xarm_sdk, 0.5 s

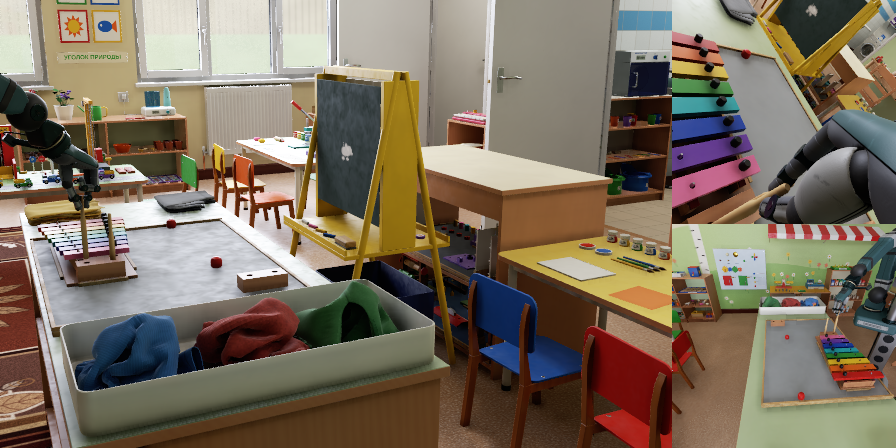R 216 427 188, 1 2 -100, 34 94 2, 0, tips 15 37 124, 16 56 126, 7 44 68. Base. Camera 1122 -930 534, -24 94 -25, 97 25 0
arm.set_servo_cartesian([215.9, 427.4, 188.5, 178.8, 0.0, 159.9])
arm.set_gripper_position(0)
arm.move_thumb(15.2, 37.0, 124.3)
arm.move_index(16.2, 55.6, 125.6)
arm.move_middle(6.7, 44.1, 67.7)
base.move(0.0, 0.0, 0.0)

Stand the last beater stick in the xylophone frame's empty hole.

arm.set_servo_cartesian([214.7, 426.9, 184.4, 176.5, -0.4, 159.7])
arm.move_thumb(15.9, 41.4, 123.1)
arm.move_index(17.0, 50.2, 124.5)
arm.move_middle(6.7, 44.0, 67.8)
base.move(-0.1, -0.1, 0.0)
